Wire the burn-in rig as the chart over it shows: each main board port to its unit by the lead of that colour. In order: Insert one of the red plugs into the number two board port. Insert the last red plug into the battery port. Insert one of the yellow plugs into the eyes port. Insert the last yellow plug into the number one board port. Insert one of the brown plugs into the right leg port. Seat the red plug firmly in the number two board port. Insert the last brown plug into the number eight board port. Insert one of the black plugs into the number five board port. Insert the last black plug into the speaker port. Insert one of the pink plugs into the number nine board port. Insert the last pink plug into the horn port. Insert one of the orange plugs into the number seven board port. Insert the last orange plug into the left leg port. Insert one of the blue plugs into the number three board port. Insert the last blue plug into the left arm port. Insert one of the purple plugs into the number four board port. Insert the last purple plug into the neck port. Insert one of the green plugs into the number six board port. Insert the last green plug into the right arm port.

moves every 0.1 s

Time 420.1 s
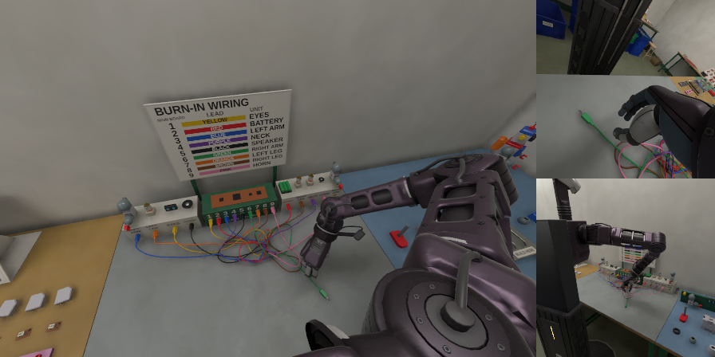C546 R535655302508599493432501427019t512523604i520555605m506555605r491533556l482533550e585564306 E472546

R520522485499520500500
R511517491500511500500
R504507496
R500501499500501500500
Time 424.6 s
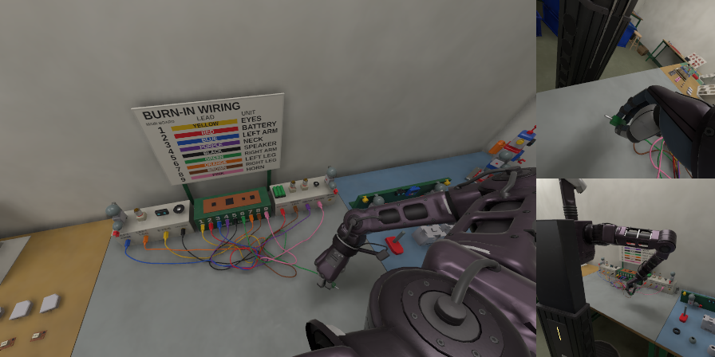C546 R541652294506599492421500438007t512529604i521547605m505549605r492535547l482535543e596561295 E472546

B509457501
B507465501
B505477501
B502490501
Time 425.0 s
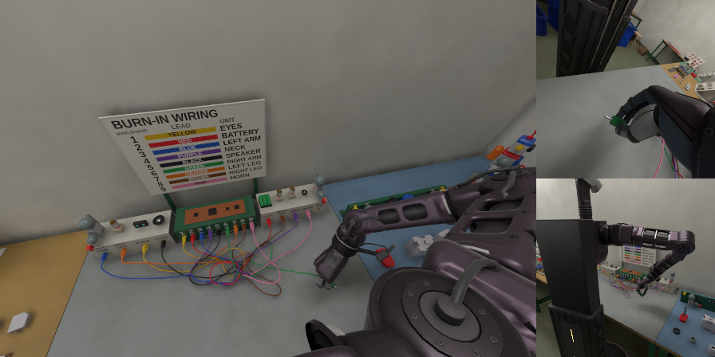C546 R540652293506599491421499438007t511529604i521547605m505549605r492535547l482535543e594561294 E472546

hold
hold
hold
Rt504512496i497492497m499494497r500501499
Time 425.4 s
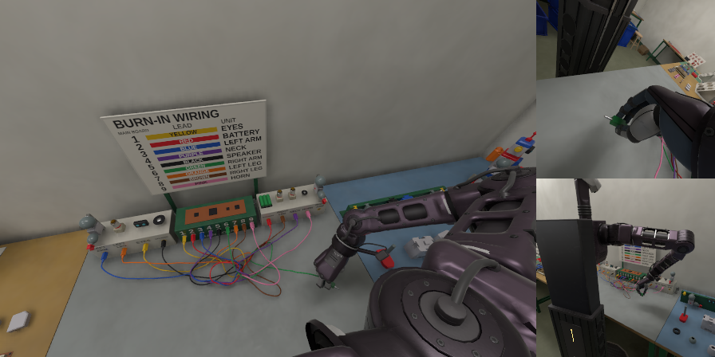C546 R541652294506599492422500438007t511529604i521547605m505549605r492535547l482535543e596561295 E472546

hold
hold
hold
R500499503502492498500
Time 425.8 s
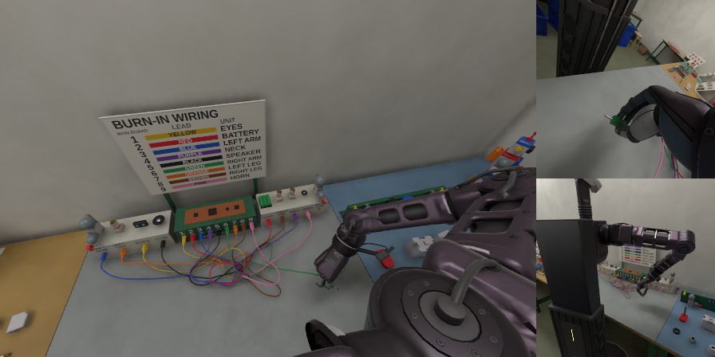C546 R541652294506599491421500438007t512529604i519547605m504549605r492536547l482535543e595561294 E472546

R502499507505483497500
R504500512508475496500
R506500513509470495500
R506499514510467496500
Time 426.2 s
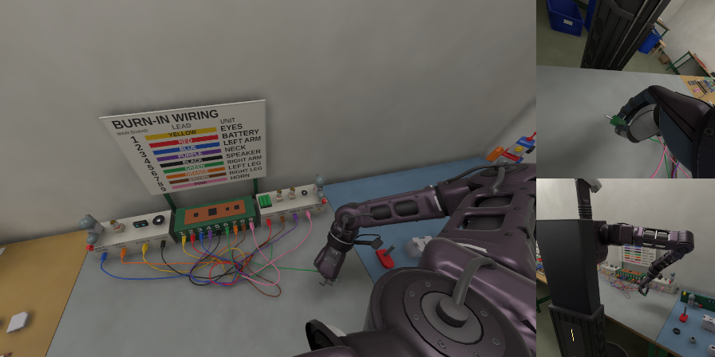C546 R543652298512599503443509418007t512529604i519547605m504549605r492536547l482535543e593562298 E472546

R506499514511467497500
R507499514512467498500
R508500514512467499500
R508500514511466501500
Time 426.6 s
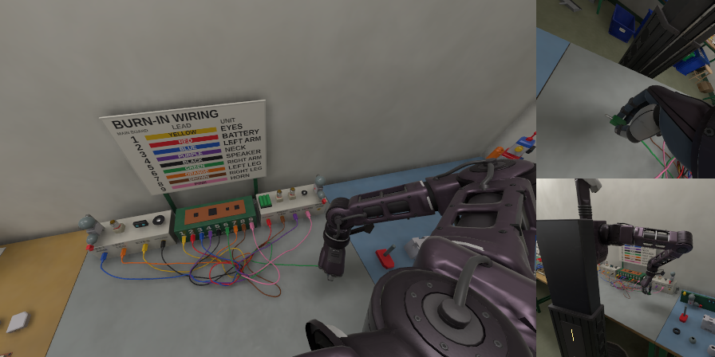C546 R546652304509597523485524404007t512528604i519548605m504549605r492536547l482535543e591563301 E472546

R508500514511467502500
R509500514511467503500
R509500515511467504500
R509500515510466505500
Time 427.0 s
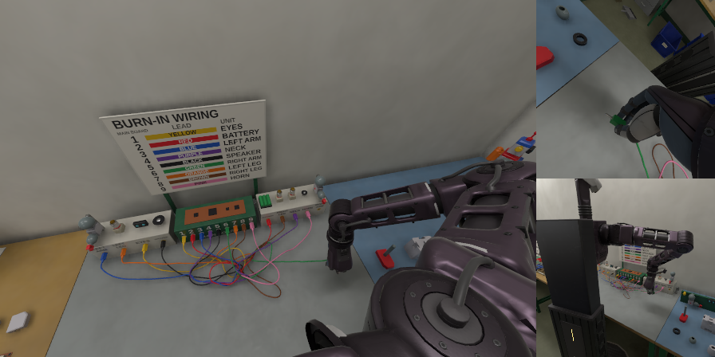C546 R549652311491592537526538411007t513528604i519548605m504549605r492536547l482535543e593562298 E472546

R509500516509466506500
R510500516508466507500t502513496i499490497
R510500516508467508500t502515495i499490496m500494497
R510502517507466509500t502517494i498489495
